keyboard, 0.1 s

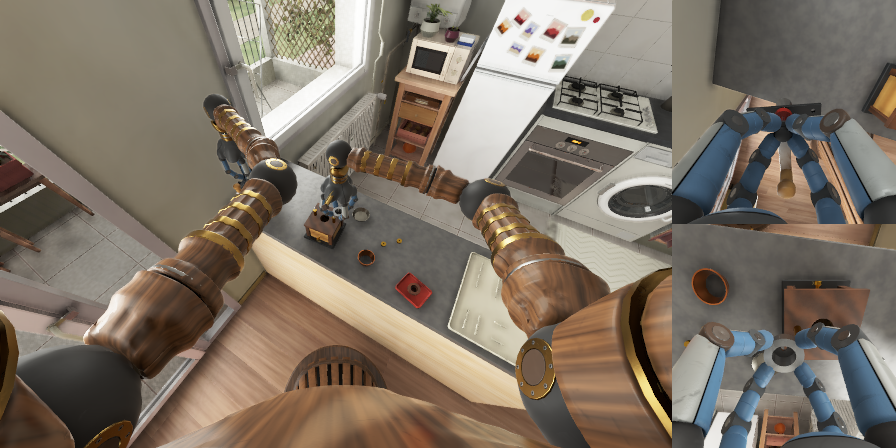R 11 756 576, 1 100 -1, -35 2 94, 43, tips 0 -31 178, 31 0 179, 0 32 178, -31 0 179. L -378 695 723, 0 100 0, 84 0 54, 17, tips 0 17 178, 18 0 178, 0 -20 179, -19 0 179. Base. Camera 1867, 0 83 56, 100 0 0

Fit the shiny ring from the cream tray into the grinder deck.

R> a16 f2 w9 x15 L> x15
